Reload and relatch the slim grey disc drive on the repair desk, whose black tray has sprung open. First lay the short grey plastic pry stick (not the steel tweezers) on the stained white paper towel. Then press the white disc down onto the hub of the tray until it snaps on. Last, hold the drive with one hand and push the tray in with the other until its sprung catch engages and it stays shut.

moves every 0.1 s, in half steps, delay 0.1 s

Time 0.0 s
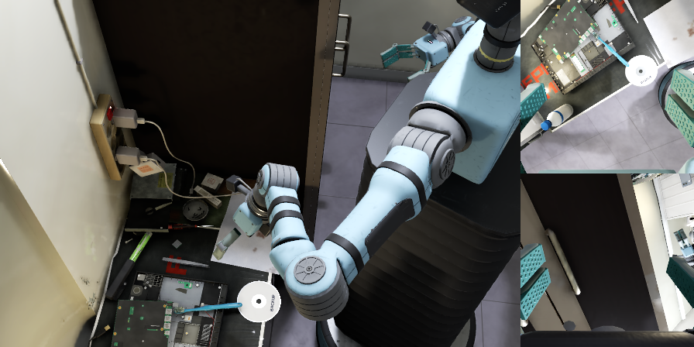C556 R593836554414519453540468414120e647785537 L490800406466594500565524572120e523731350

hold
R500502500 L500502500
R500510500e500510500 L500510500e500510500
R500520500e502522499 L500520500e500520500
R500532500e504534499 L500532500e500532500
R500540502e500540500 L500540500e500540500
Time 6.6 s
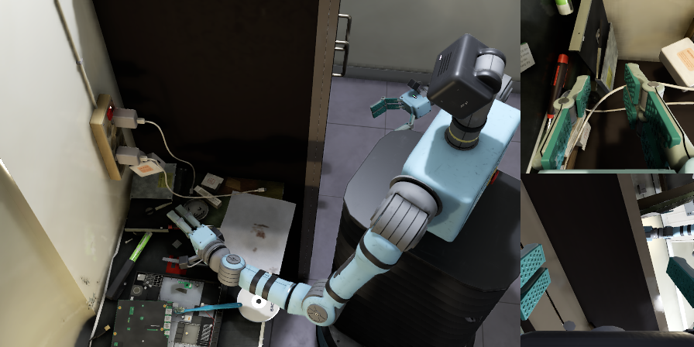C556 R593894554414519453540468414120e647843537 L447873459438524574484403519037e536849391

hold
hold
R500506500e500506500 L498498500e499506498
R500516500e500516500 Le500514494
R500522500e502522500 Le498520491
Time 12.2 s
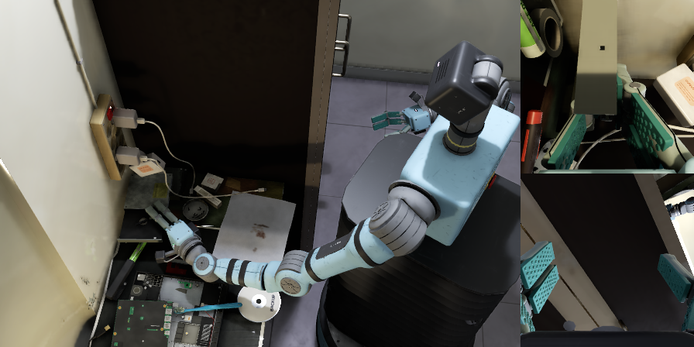C556 R591900551405515472517450415106e659849527 L430874466436511576493401509011e521845407

R491484502473530501500 L493490438
R491484504473530501497 L493490438504500501500
R492482506472528503500 L494490441
R492482506470528505496 L498490442501502502500
R492482508470528503500 L509492449501504502500
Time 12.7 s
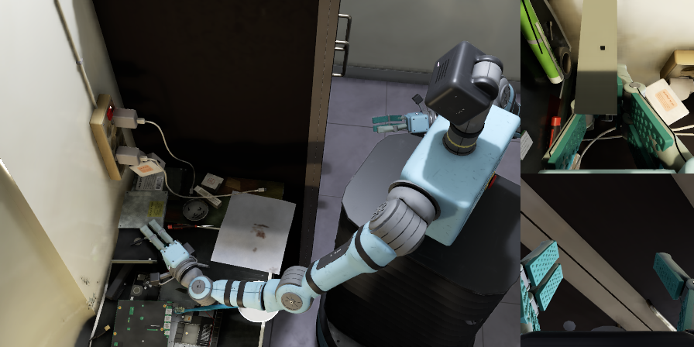C556 R588896552401510497495429430097e668848519 L429872449437510577493401508011e521844397

R492482508470528503497 L522492460501508502500
R492482508470526503500 L539492475501514502500
R494484509468524504496 L553492485502520500500
R494484509468524504500 L566492490504522501500
R492486508468522504497 L570492493504524501500
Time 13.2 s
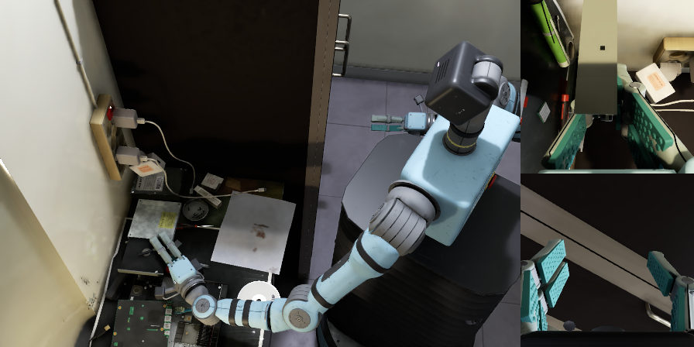C556 R586892555402511517482412455087e674846514 L438870440445509583495400508011e525844386

R492488508468522502500 L573494496504526501500
R492490506467522502496 L573494496504526501500
R493492504467520502500 L573494496503526503500
R491494502466518504497 L573494496503526503500
R492496500465518501500 L573494498504526501500
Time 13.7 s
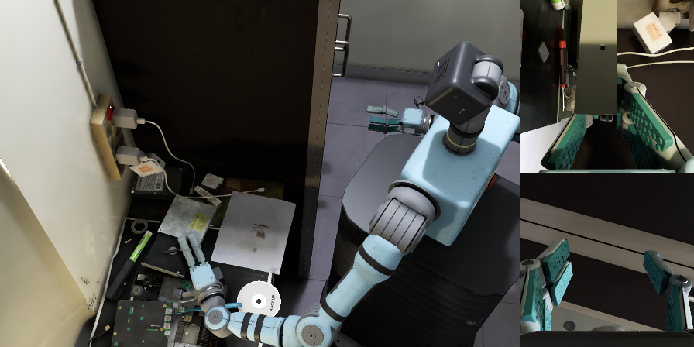C556 R584889556407517531478403486077e677844510 L456869439464507593497400506011e532844375

R492496498465518501496 L572494500504526501500
R491498496465516501500 L572494500504524501500
R489500493465514501497 L572494502504524501500
R490502491463514501500 L573496506504524501500
R490502489463512501496 L570498509502524500500
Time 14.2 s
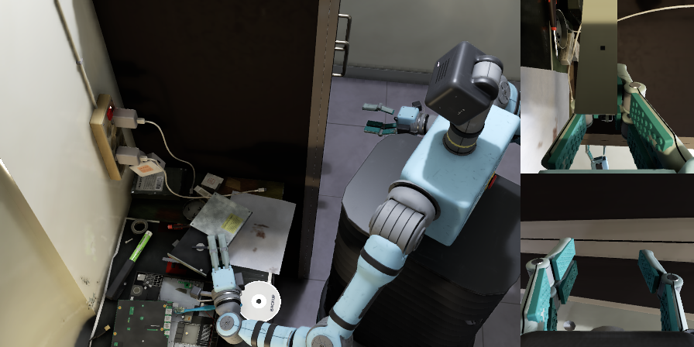C556 R581889555412527538480404521069e678844508 L474867439483504598499400504011e537843367

R489502487463512501500 L571498512502524500500
R488502482463510499497 L571498514502524500500
R487504478461508498500 L570500516502522500500
R486506476461508498496 L570500518502522500500
R486506474461508500500 L571500520502522500500
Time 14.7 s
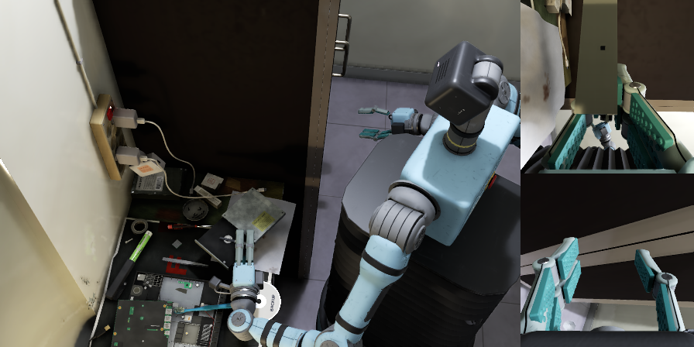C556 R578890551416540535483417554059e678845507 L492867442502503600500400503011e542843364

R486504474461506500496 L570500524500522500500
R487504470459504498500 L568502524500520500500
R486506467460504496497 L568502524500520500500
R486506467461504498500 L564502523502518500500
R484504465461502498496 L560502524502516500500
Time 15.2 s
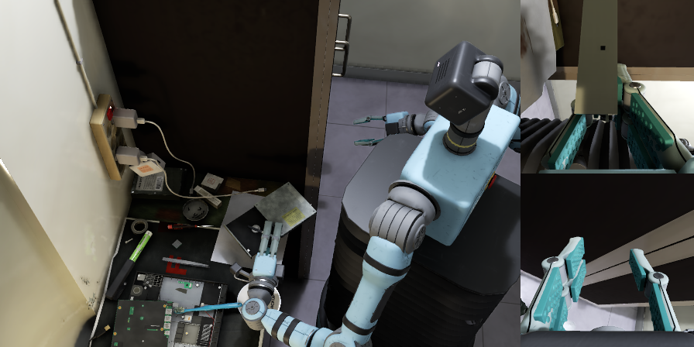C556 R574892543418552524486441580049e675847506 L509868448519504598501400504011e547845364

R485504463459502498500 L555504526
R485504463460502496497 L551504527500506500500
R485502461460500496500 L547504526
R485502461460500496496 L541504525
R486500459460500496500 L527504517
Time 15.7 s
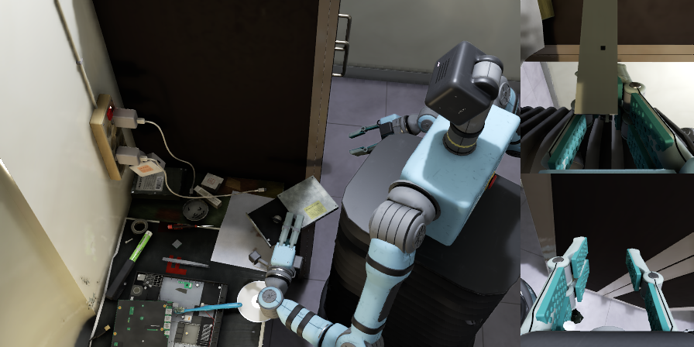C556 R570893533420560506487473595040e671850505 L522869455526503597501400503011e554849366

R486500459460500496500
R486498459460498496500
R486498459460498496500
R485496461460498494500
R485494461460498494497
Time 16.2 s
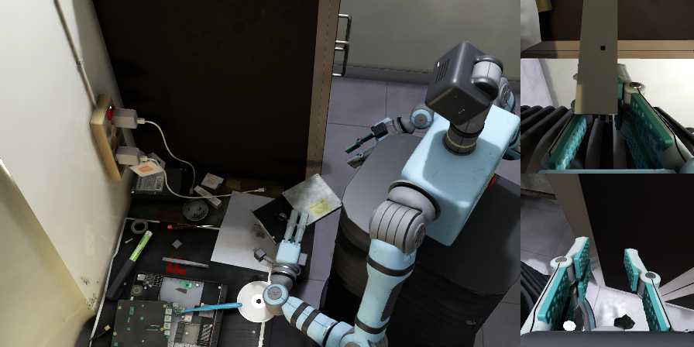C556 R567893523422562487487504599038e666853506 L524869456526503597501400503011e557851367

R485492461460498494500
R487492462460498494500
R487490462458498494500
R487486464460498494500
R486486466460498494500
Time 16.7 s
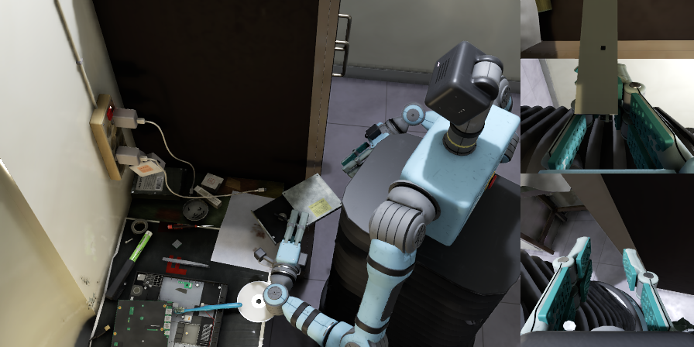C556 R563890512426557463488542590035e660856506 L524869456526503597501400503011e557851367

R486484466461498492500
R486484467461496492500
R488480468459496492500
R487480470460496494500
R487478472461496492500
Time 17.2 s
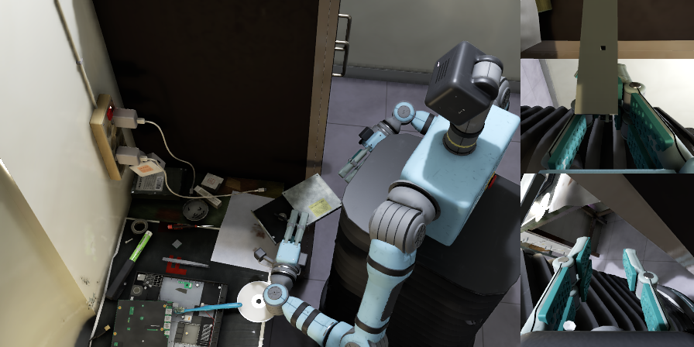C556 R560886503431545443490571569035e652859506 L524869456526503597501400503011e557851367

R486476474463496493500
R488474474463494493500
R488474474461494492500
R487472476461494492500
R487470478463492493500
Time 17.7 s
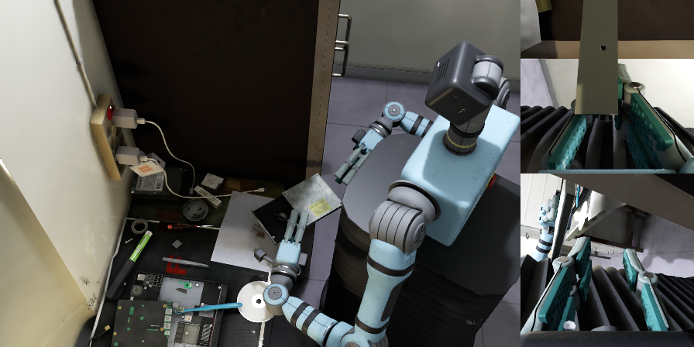C556 R556879496436527428493591541035e644861505 L524869456526503597501400503011e557851367

R489468479461492492500
R488468481461492492500
R489470485465492493500
R488474489468492494500
R492480492477494494500
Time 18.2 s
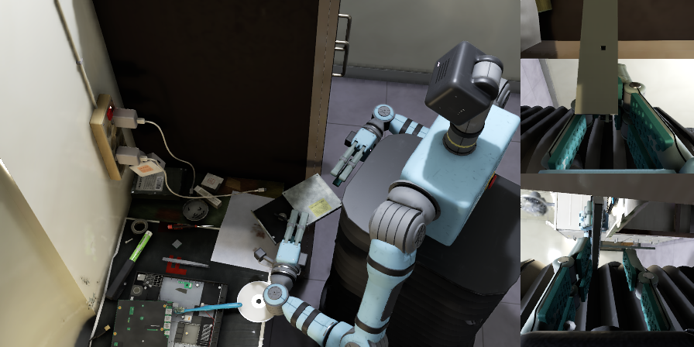C556 R553872491443506418498600508035e636863504 L524869456526503597501400503011e557851367

R497488495488496497500
R500496498
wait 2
L502500500
Re500494500 Le502498507
R500502500e498486500 Le503492511
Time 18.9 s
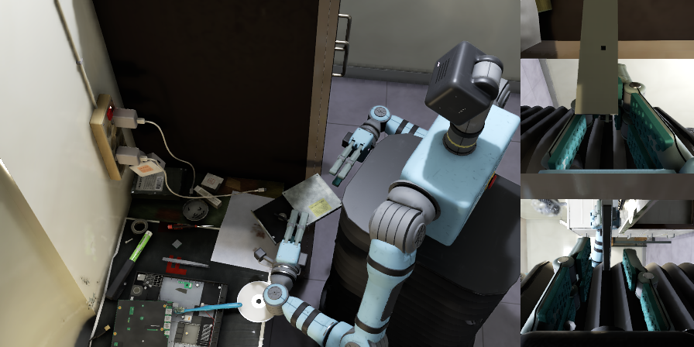C556 R552870490445501416500600500035e633863504 L524869456526503597501400503011e557851367

Re496476499 L500500500e502486515
Re494470499 Le503482519
Re492464500 L500502500500500500500e503478521
R500500500500500500500e490462499 Le502474523
Re489458501 Le500472525
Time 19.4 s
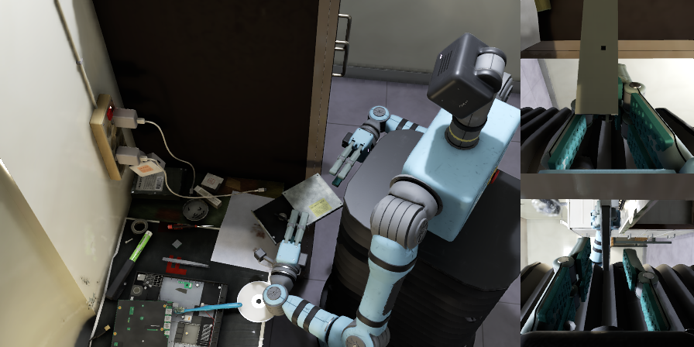C556 R552870490445500416500600500035e632857504 L525869456526502597501400502011e558847371

Re487458503 Le500470525
Re486456505 L500498500e497468526
Re486458505 Le496468524
Re486460505 Le494470523
Re488466505 Le495474521
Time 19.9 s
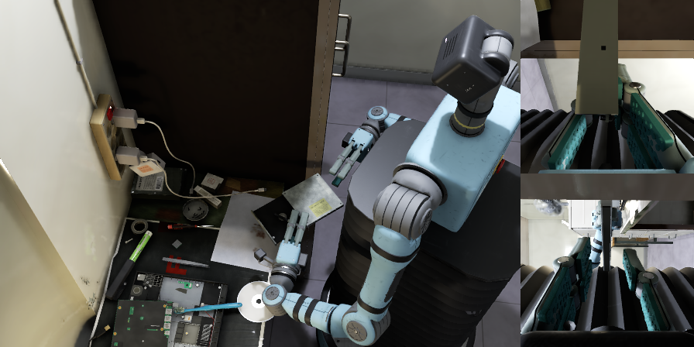C556 R552870490445499416499600500035e628846505 L525869456526502596501400502011e557840378

Re488470505 Le494478517
R500498500e493478504 L500498500e495482513
Re496486501 Le496488507
hold
hold
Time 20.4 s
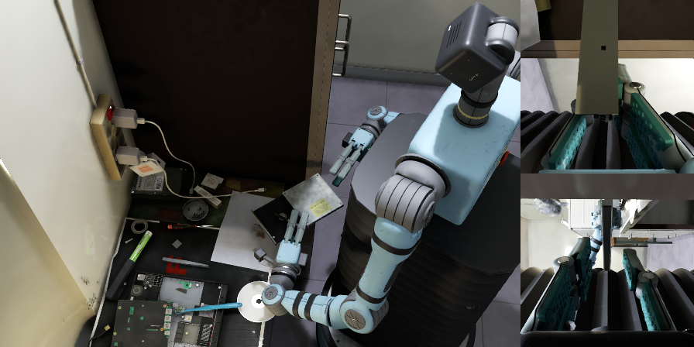C556 R552870490445500416500600500035e625839506 L525869456526503596501400503011e556835382

hold
R488500482
R474500463
R469498453
R469498453500502498500
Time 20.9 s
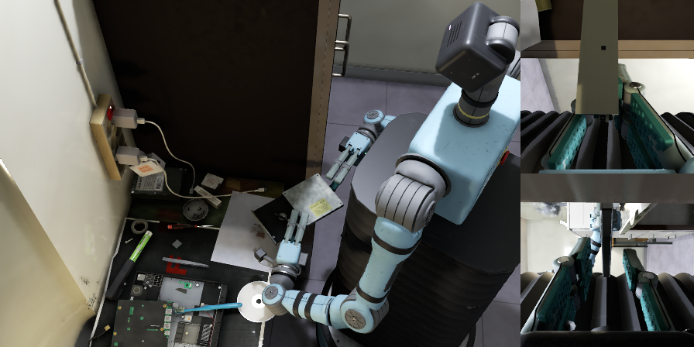C556 R549870485445500416500600500035e623839504 L525869456526503597501400503011e556835382

R469498453
R472498458
R480498472
R493500488500500500500
hold
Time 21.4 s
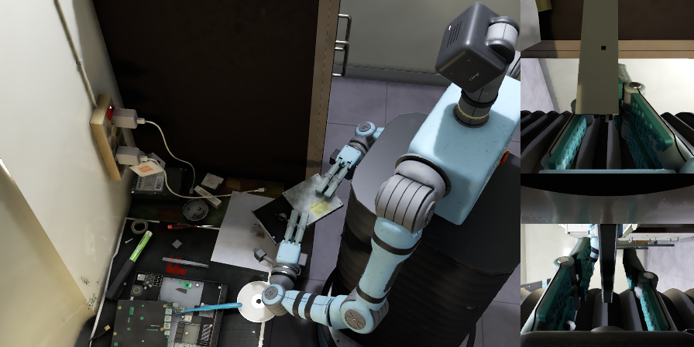C556 R543869476444500417501600500035e619839496 L525869456526503597501400503011e556835382

R502500500
hold
hold
R500500500500500500465
hold
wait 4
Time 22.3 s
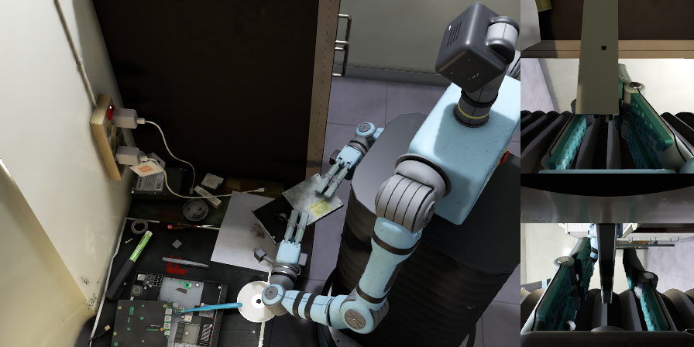C556 R543870475444500417501600500032e619839496 L525869456526503597501400503011e556835382

hold
hold
hold
hold
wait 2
L500500500500500500521
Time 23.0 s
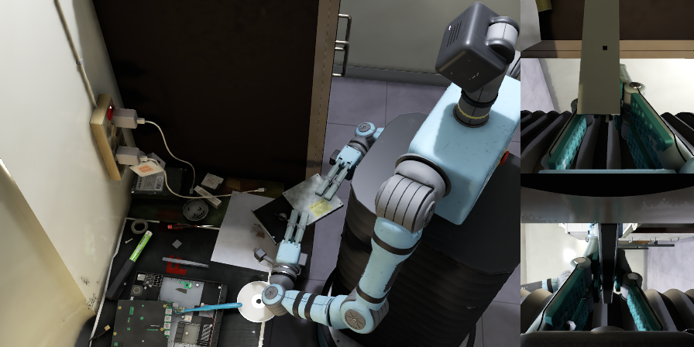C556 R543870475444500417500600500011e619839496 L525869456526503597501400503011e556835382

hold
hold
hold
hold
hold
L496498484
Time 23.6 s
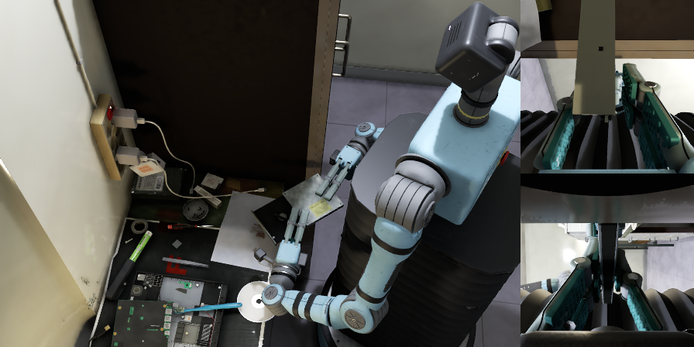C556 R543870475444501417501600500011e619839496 L525869456526503597501400503032e556835382

L492498467
R500498500 L488502451502492499500
L485506447504480499500
L484510449504470499500
L487514455504466499500
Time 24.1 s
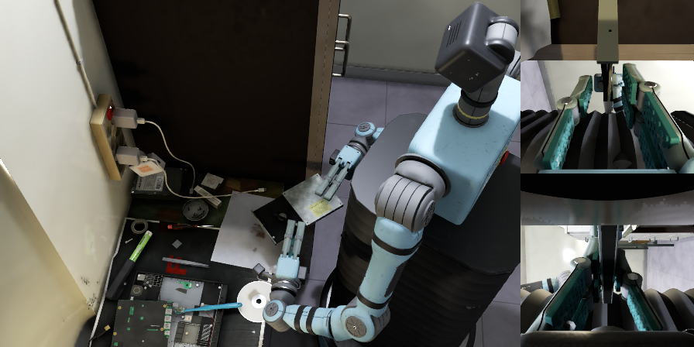C556 R543870475444501417501600500011e619839496 L522870446517502598500400502032e556832376

L486516467502474499500
L483514477502484499500
L481510487
L482508489
L482504489
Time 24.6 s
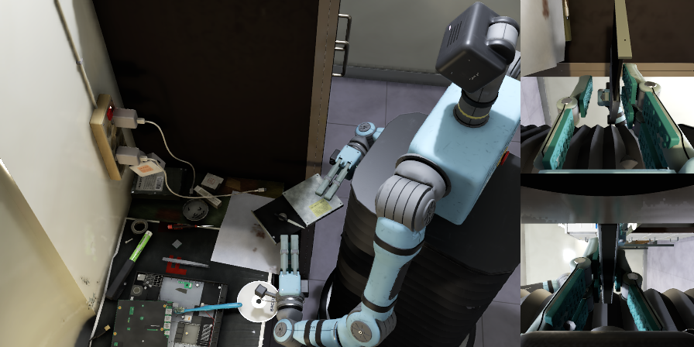C556 R543870476444501417501600500011e619839496 L517873439502499600499400499032e559831373

L482502489
L482500489
L484500490
L491498494
L499496496
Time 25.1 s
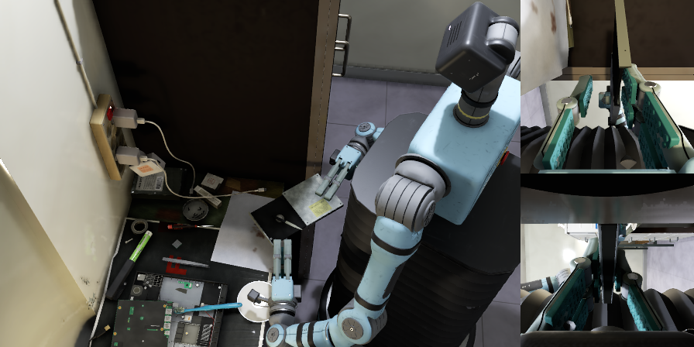C556 R542870475444501417501600500011e619839495 L513874436502499600499400499032e554831374

L514488487
L524478477
L532476473
L528480478
L518488486
